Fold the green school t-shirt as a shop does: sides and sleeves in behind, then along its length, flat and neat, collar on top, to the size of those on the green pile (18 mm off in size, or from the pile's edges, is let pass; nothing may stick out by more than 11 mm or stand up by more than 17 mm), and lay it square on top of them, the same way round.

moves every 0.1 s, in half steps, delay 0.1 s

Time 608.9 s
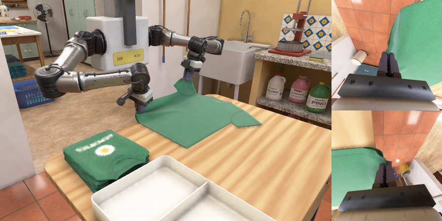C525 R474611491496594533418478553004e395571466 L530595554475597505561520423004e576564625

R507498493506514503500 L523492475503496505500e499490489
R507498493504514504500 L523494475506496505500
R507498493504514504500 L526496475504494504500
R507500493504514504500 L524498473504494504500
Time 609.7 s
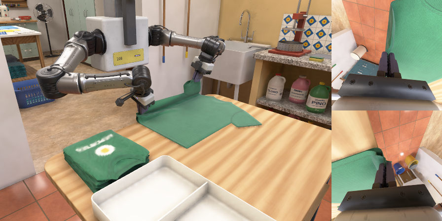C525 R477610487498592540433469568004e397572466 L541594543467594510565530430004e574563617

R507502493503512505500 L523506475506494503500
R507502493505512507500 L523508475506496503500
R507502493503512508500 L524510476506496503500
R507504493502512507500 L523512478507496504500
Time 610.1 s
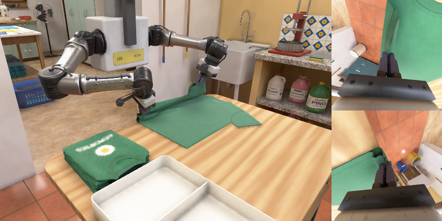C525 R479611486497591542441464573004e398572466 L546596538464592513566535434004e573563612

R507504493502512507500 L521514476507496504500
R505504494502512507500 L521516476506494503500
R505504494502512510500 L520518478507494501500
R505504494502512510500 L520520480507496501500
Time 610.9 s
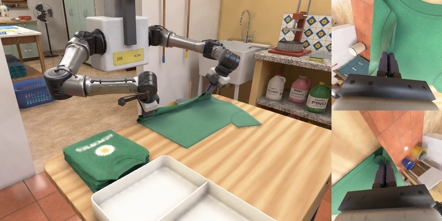C525 R481613483493589546461455580004e403573466 L555604528459589521568545443004e568566600

R504508496503510511500 L513528485507498501500
R503508497503510511500 L512530489508498500500
R503506497503512511500 L511530491510498501500
R503506497503510511500 L509530490510498501500e483504474
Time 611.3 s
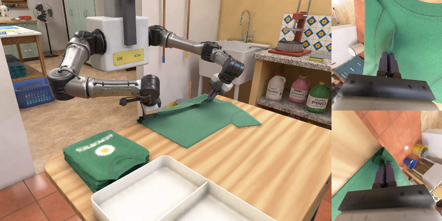C525 R482615482489586549472450582004e406574467 L558610526458587527569550447004e565568594

R503506497502508510500 L507526490507500501500e485502475
R501506499502506507500 L505520494506500500500
R500504500502504504500 L503516497
R500504500 L501508499503500500500
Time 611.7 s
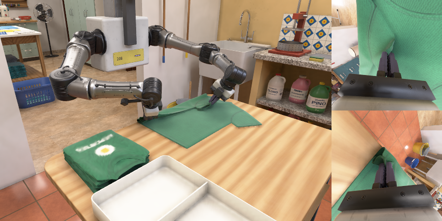C525 R482616482487585551479447582004e407574467 L559615524457585530569552450004e562569590

L500502500
R500500500500502500500
hold
hold
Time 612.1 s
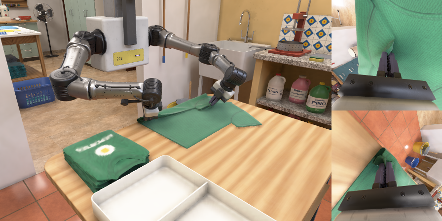C525 R482616482487585551480447582004e407574467 L559616524457585531569553450004e561569589

R501500499
R503500497
R504500496
R505500494 L500502500
R507500493
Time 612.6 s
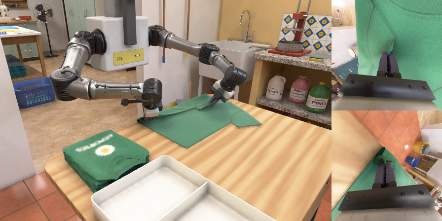C525 R483616481487585551480447582004e408574467 L559616524457585531569553450004e561569589

R507500493
R505500494
R505500494
R504500496
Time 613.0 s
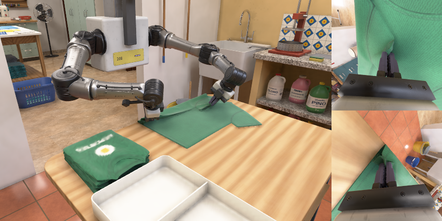C525 R485616480487585551480447582004e410574467 L559616524457585531569553450004e561569589

R503500497 L500502500
hold
hold
hold
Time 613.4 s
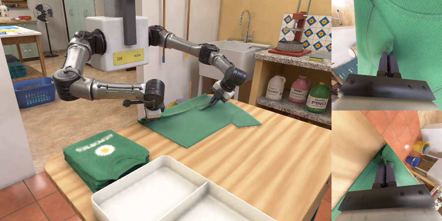C525 R485616479487585551480447582004e410574467 L559616524457585531569553450004e561569589

R500500500500500500520 L500500500500500500520
hold
hold
hold
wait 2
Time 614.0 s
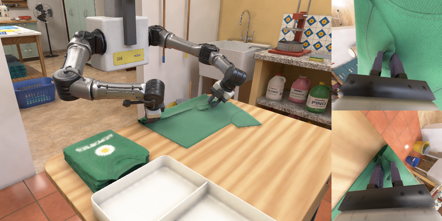C525 R485616479487585551480447582024e410574467 L559616524457585531569553450024e561569589

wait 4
R501500496 L501500499
R503502494 L504498496
R504500490 L507498493
R504500487 L511500491
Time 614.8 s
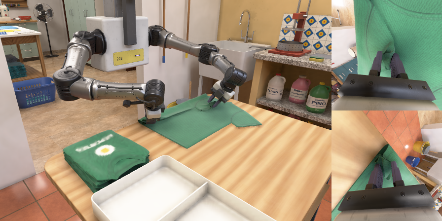C525 R485616478487585551480447582024e411574467 L560616523457585531569553450024e561569588

R505500483 L512500489
R506500484 L512500487
R508500483e511490499 L513500485
R508500483 L515500486
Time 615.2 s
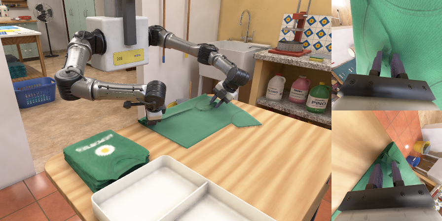C525 R487616475487585551480447582024e413573467 L562616521457585531568553450024e558568584

R505500483 L514498488
R504500487 L511500491
R504500490 L507500493
R502500491 L505500494
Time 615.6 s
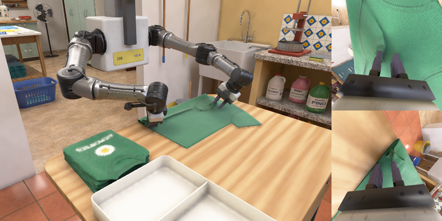C525 R488616472487585551480447582024e414572467 L565616519457585531569553450024e555567580

hold
hold
hold
R501496501497498503476 L501498501500500497476
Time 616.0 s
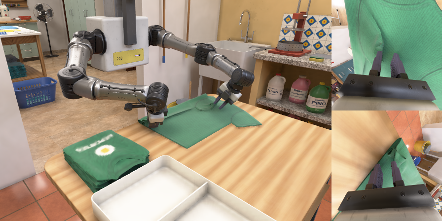C525 R488616471487585551480447582024e415572467 L565616518457585531569553450024e554567579

R499492501493496505500 L500494503497502495500
R499486504489494503500 L499488501497502492500
R497484506485492505500 L497486503497502489500
R495482506482492508500e505468494 L495486506495504488500
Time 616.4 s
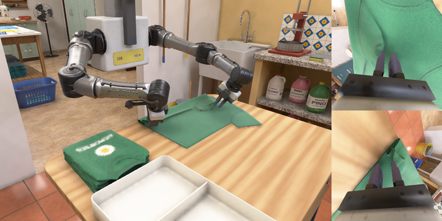C525 R488614472483588545478452585019e415570467 L565614519462587530570549448005e557566582

R493482510482492508500e504458493 L492486509495504488500
R492486512481490507500 L492488512495504488500
R491492513481490507500 L491492510494504486500
R487496518483492498500 L488498513489502485500e525490535
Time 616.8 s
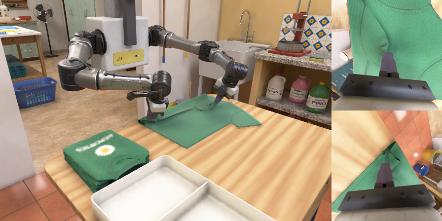C525 R486611474476592531474464589000e416563466 L563611520472592528573539444000e562564589

R486498522485492489500 L484500518485502487500e529488542
R482500526485492484500 L478500521485502487500e528494549
R482500529485492484500 L474500523484502485500
R479498529485492484500 L474498525482504487500
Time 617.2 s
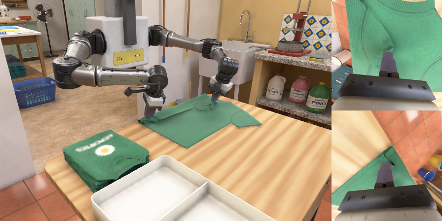C525 R483611479482597518466477591000e408562465 L559611524483597518576524440000e568563599

R482500529485492484500e465518501 L477500522484504488500
R487504523486494485500e469570510 L482502517485502487500
R489506515488494486500e475598518 L486504512485502487500
R491518510488494486500e477574517 L491512510485502487500
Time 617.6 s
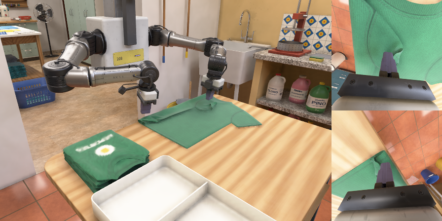C525 R479611484493600506459491591000e402574467 L555611528494600506576508436000e571563607

R493530507484496485500e477540511 L490524508485502487500
R496532502487496488500 L493528502488502489500
R501528496 L499526499494502495500
R507520490499500499500 L503520497497502497500
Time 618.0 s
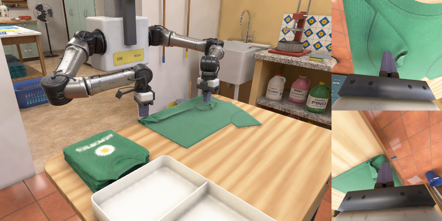C525 R478617485503600497456504590000e398580468 L553617530503600497575495435000e572565610

R509512490499500499500 L505516497499500499500
R507508493 L504510498
hold
hold
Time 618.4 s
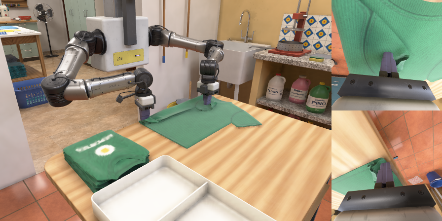C525 R479619483503600496456505590000e398581469 L554619529504600496575494435000e572567610

hold
hold
L500502500
R499502499
R500504500
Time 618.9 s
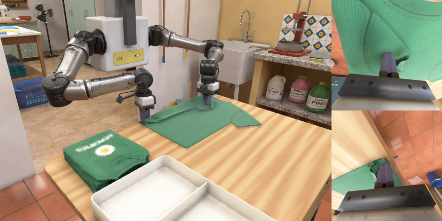C525 R479619483503600496456505590000e398581469 L554619529504600496575494435000e572567610

R500506500 L500502500
hold
R500504500 L500502500
hold
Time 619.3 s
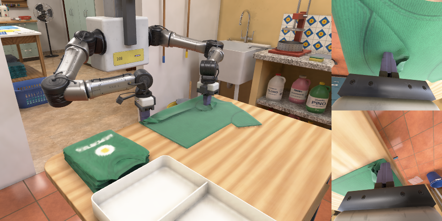C525 R479620483504600496456505590000e398581469 L554620529504600496575494435000e572567610

hold
R500502500500500500540 L500502500500500500540
R500502500500500500540 L500502500500500500540
R500502500500500500540 L500500500500500500540
R499502501500500500540 L500500500500500500540
R499502501500500500540 L500502500500500500540
R500502500501500501540 L499502501500500500540
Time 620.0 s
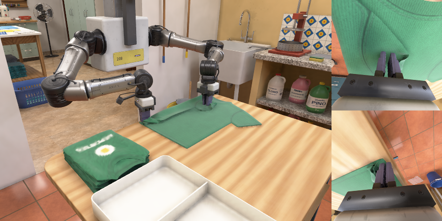C525 R479620483504600496456505590012e398582469 L554620529504600496575494435019e572567610

R500500500501500501540 L499502501500500500537
R500500500500500500535
hold
hold
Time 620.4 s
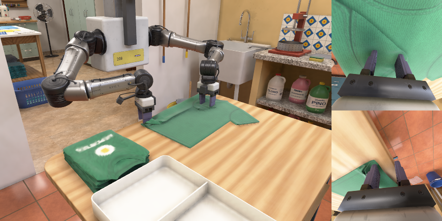C525 R479620483503600496456505590048e398582469 L554619529504600496575494435055e572567610

hold
hold
hold
R501500496 L503502497
R504500490 L507502493
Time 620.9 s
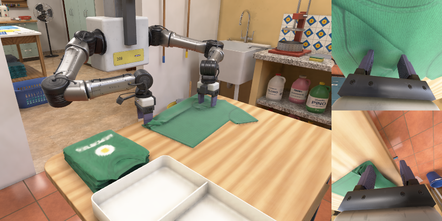C525 R479620483503600496456505590060e398581469 L554619529504600496575494435060e572567610

R506500484 L512502489500500500497
R508500483 L515502489500500500509
R508498483 L516500488
R508498485 L514500488
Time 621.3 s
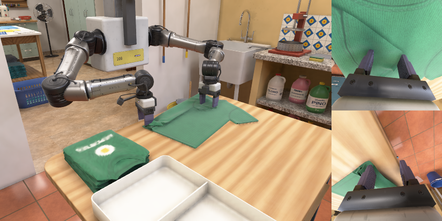C525 R481620480503600497456505590060e399581469 L556619527503600496575495435061e571567608

R508500485 L514500488
R506500484 L514500488
R505500488 L510500492
hold
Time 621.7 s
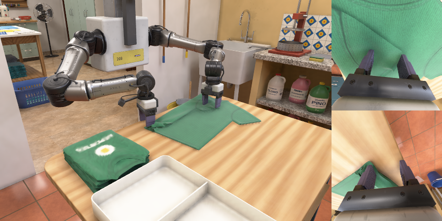C525 R482620477503600497456505590060e400581468 L559619525503600496575495435060e571567607

hold
R500496500499500499500
R500490500
R500486500499498499500
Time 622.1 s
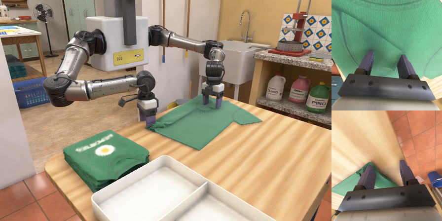C525 R482619477504600496456505590060e400581468 L559619524504600496575495435060e571567607

R500486503499498499500
hold
R500498500
hold
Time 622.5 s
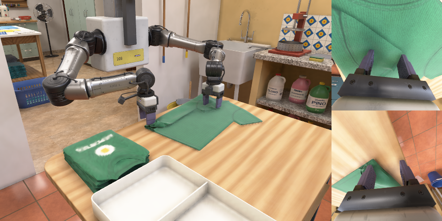C525 R482617477505600495455506589060e400580468 L559619524504600496575495435060e571567607

hold
R501500499499500499460
R504500496499498499460
R505498494499498499460
R507498493499498499460
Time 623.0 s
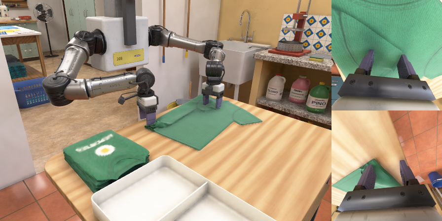C525 R483617476505600494454508589048e400580468 L559619524504600496575495435060e571567607

R510498492497496500460
R511498491497496500467
R511498491497496497500
R509498490
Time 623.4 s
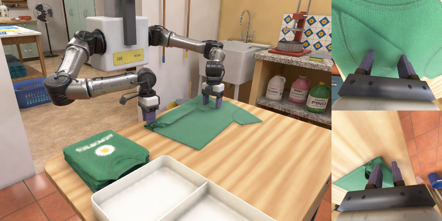C525 R485616474506600493452509587017e402579468 L559619525504600496575495435060e571567607

R509500490499496499500
R511500491499496499500
R511500491497496497500
R509500490497496497500
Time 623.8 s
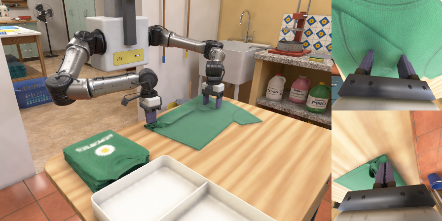C525 R487616472508599492450511586002e403579468 L559619524504600496575495435060e571567607

R511500488497496500500
R512502489497496500500
R512502492497496497500
R510504495499496499500
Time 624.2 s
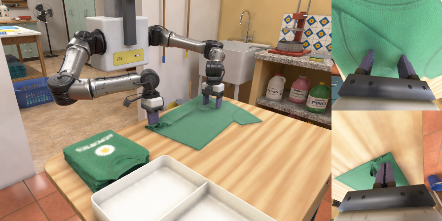C525 R490617470509599490448513584002e405579468 L559619524504600496575495435060e571567607

R505508497 L500502500
R503510497
R501510499
R500508500
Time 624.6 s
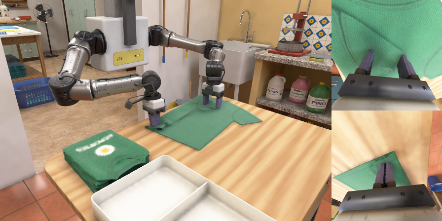C525 R491618469509599490446514583002e405580468 L559619524504600496575495435060e571567607

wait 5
R500502500
hold
R500504500
hold
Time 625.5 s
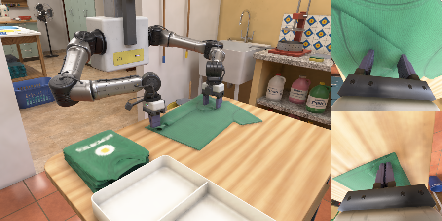C525 R491619469509599490446514583002e405580469 L559619524504600496575495435060e571567607

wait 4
R500502500500500500540
R500502500500500500540
R500502500500500500540
R500502500500500500540
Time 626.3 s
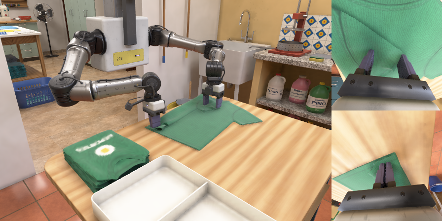C525 R491619469509599490446514583009e405580469 L559619524504600496575495435060e571567607

R499502501500500500534 L500500500
R499502501
hold
hold
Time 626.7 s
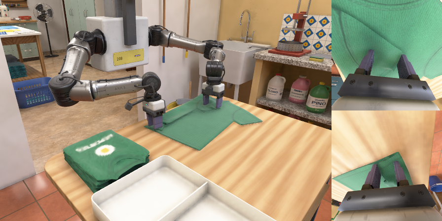C525 R491619469510599490447514583045e405580469 L560619524504600496575495435060e571567607

hold
hold
R501504499
R504502493
R508502488
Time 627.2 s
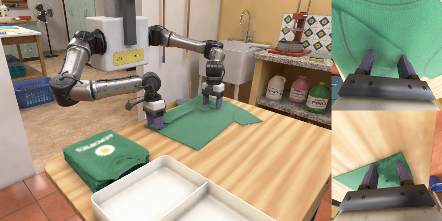C525 R491619468509599490447513583047e406580468 L559619524504600496575495435060e571567607

R509500484
R509500484
R509500487
R508500488
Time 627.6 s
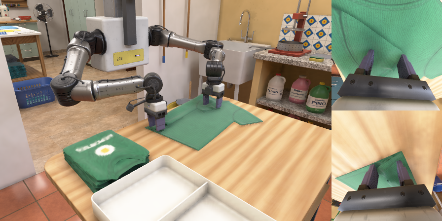C525 R493619465509599490446513583047e408580469 L559619524504600496575495435060e571567607

hold
R501500499499500499500
hold
hold
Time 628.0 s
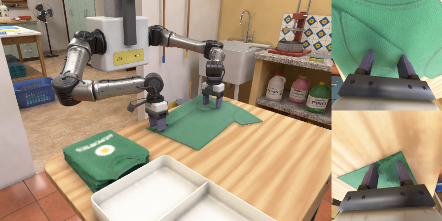C525 R494619465510599490446514583047e408580469 L559619524504600496575495435060e571567607

R499500501
R497502503 L500502500
R496504504500502500500 L500504500500502500500
R493504507 L500504500
R491504510500502500500 L500504500500504500500
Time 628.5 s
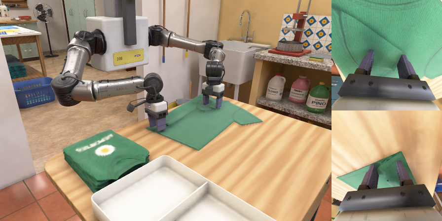C525 R493619465510599489447514584047e407580469 L559619524503600496575495434060e571567607

R489506512500504500500 L497504500
R489506512 L497504500499504499500
R488506513500502500500
R488506513501504501500 L499504501501504499500
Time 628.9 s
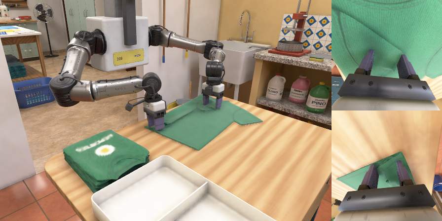C525 R491619468510599489449514585047e405581469 L559619524504600496573494432060e570567607

R488506513501504501500
R488508513500504500500 L499504501500504500500
R487508515
R487506515500502500500 L497504503499504499500
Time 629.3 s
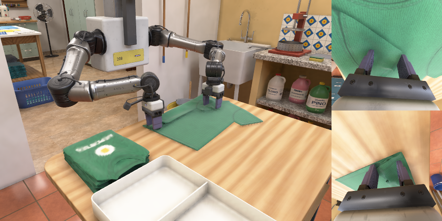C525 R489619470510599490452514586047e403581469 L559619524503600496571495430060e570567606

R487506515500504500500
R487508515 L499504501500504500500
R488508513501504501500 L497504500500504500500
R487508515 L496504502500504500500
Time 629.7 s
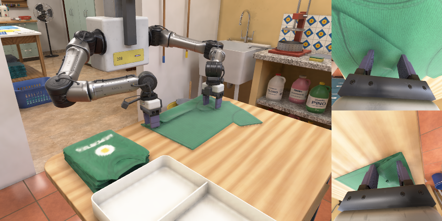C525 R487619472510599490454514588047e401582469 L559619524503600496569495428060e570567606

R487506515500502500500 L497504503501504499500
R487506515500504500500
R488506513 L496504502500502500500
R491508510 L497504503500504500500
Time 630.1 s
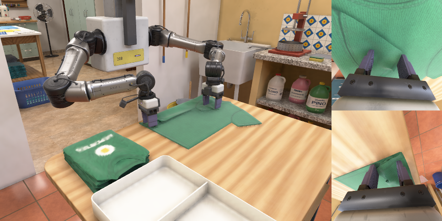C525 R485619475510599490456514589047e399582469 L559619524504600496568495427060e570567606

R492506509500502500500
R493506507 L499504501
hold
hold
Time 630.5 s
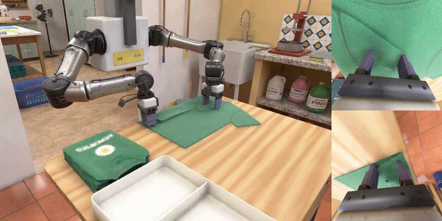C525 R484619476510599490457514589047e398582469 L559619524504600497567495426060e570567606

hold
R496500502500500503500 L497496503
R496490502502500504500 L499488501
R500480500502498504500 L500478500500498500500
R504472496504498504500 L503470497501496501500
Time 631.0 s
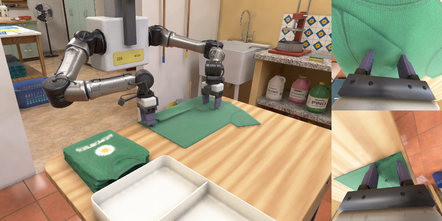C525 R483617476508599491457512589047e399581469 L558617524503600497567495426060e570566606

R507472493504504501500 L505468494500496503500
R510476492507508498500 L507472490500494503500
R514478488507508495500 L508478488501494501500
R518478483507508495500 L511478485501494501500
